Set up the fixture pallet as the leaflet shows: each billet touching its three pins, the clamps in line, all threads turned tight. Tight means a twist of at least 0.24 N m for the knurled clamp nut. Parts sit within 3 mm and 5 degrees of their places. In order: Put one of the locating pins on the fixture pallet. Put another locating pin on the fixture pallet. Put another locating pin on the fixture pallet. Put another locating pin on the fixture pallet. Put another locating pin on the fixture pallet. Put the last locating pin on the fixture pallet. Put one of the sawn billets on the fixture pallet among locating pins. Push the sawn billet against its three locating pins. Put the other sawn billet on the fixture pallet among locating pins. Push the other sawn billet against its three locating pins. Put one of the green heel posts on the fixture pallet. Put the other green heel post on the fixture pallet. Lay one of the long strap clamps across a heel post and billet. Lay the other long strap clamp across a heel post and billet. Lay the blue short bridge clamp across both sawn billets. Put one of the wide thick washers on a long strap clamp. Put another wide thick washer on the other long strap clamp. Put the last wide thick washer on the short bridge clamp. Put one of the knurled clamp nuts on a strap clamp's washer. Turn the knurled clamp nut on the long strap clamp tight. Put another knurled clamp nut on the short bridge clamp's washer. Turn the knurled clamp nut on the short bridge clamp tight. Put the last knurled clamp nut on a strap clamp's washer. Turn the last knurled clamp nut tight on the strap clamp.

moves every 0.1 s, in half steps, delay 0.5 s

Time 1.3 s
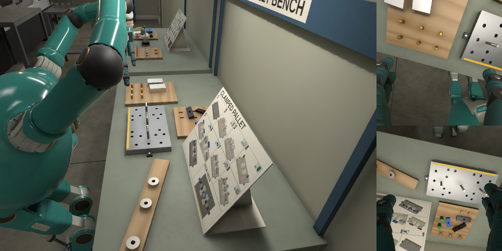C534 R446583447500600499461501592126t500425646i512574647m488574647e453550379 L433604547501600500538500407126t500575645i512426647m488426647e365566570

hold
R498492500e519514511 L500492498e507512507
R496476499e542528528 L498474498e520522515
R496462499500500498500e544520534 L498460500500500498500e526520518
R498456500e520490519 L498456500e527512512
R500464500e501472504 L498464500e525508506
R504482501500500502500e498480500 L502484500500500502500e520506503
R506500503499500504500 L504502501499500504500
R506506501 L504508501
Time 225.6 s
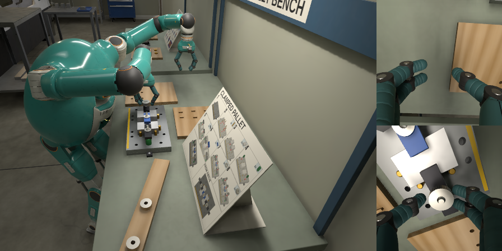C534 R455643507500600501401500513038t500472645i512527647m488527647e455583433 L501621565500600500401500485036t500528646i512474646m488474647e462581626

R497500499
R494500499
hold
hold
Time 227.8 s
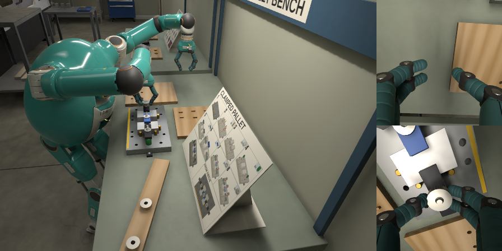C534 R454643507500600500404500528026t500477645i512520646m488520646e455582433 L501621565500600500401500485036t500528646i512474646m488474647e462581626

R499500498500572500500
R499498498500560500500
R499498498500556500500
R497500499500556500500
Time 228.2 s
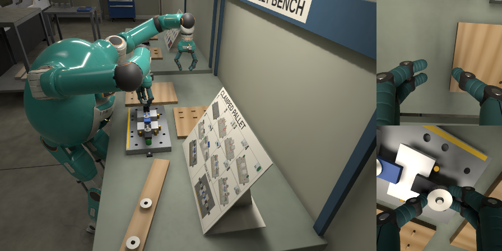C534 R454643507500600500446500584026t500477645i512521646m488520646e454579433 L501621565500600500401500485036t500528646i512474646m488474647e462580626

R497498499500556500500e497486502
R497498499500556500500
R497500499501556502500
R497498499501558502500
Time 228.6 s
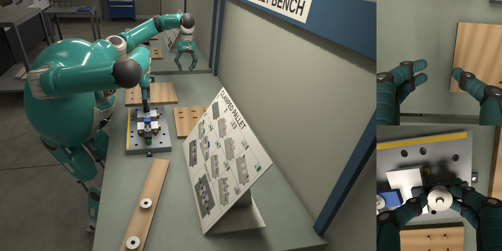C534 R454643507500600500495500600026t500477645i512521646m488520646e453577433 L501621565500600500401500485036t500528646i512474646m488474647e462580626

R497498499500558500500e496484505
R497500499500556500500
R497498499500556500500
R497498499499556503500
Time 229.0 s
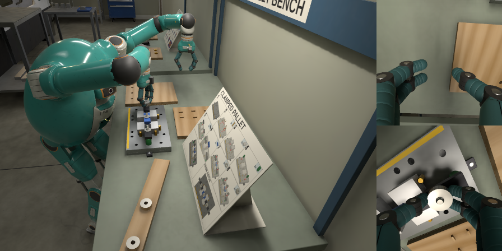C534 R454643507500600500541500591026t500477645i512521646m488520646e453574433 L501621565500600500401500485036t500528646i512474646m488474647e462580626

R497500499501556502500e495484508
R497500499500556500500
R497498499500556500500
R498498501501558502500
